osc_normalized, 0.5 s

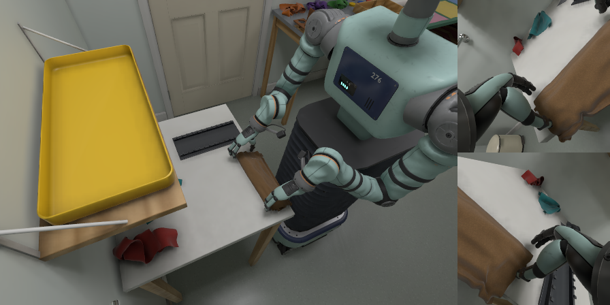R 404 -94 33, 0 0 -100, 100 1 0, 58, tips 13 4 105, 18 75 106, 3 75 105. L 387 125 32, 0 0 -100, -100 0 0, 63, tips 13 -1 105, 18 -77 105, 3 -77 105. Base. Camera 673 336 709, -26 -53 -80, -91 40 3

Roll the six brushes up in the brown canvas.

[-0.002, 0.011, -0.040, 0.000, 0.000, 0.000, -0.45, 0.000, 0.000, 0.000, 0.000, 0.000, 0.000, 0.000, 0.000, 0.000, -0.002, -0.007, -0.040, 0.000, 0.000, 0.000, -0.56, 0.000, 0.000, 0.000, 0.000, 0.000, 0.000, 0.000, 0.000, 0.000, 0.000, 0.000, 0.000]
